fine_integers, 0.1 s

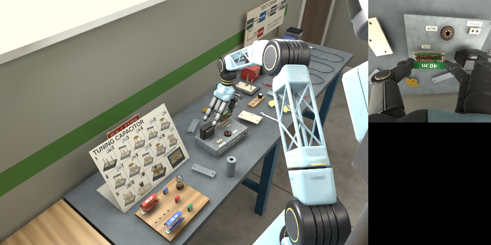R 733 -429 129, 0 3 -100, 1 100 3, 66, tips 0 -47 175, 30 116 165, 0 43 178, -30 116 165. Base. Camera -56 589 1095, 57 -53 -63, -70 -72 -3
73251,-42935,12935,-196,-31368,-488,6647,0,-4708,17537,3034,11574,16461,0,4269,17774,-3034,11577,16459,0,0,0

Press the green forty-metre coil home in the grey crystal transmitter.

73204,-42865,12315,-186,-31383,-501,5149,0,-954,16455,3034,12053,16039,0,-1343,15473,-3034,12055,16038,14,0,5
